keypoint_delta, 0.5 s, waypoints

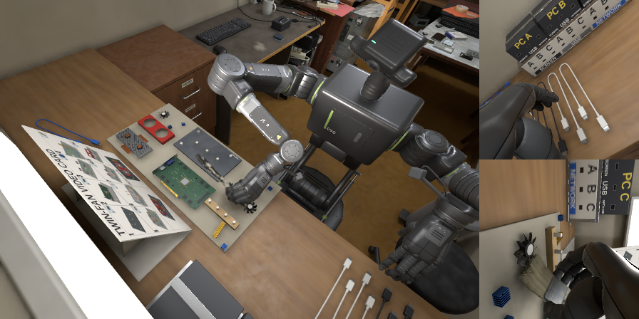R 45 679 362, -68 70 20, -29 -2 -96, 33, tips 15 22 124, 21 71 125, 4 69 125, -13 67 122, -28 68 109. L 437 574 160, 0 100 0, 66 0 75, 96, tips 15 12 123, 21 -106 124, 4 -106 125, -13 -107 122, -28 -104 102. Base. Camera 1531, 7 81 58, 100 -9 0

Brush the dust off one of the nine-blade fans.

R494498487496499486505500515t501533488i500484495m501488495r500496499l500500500 L500499500 B500500500
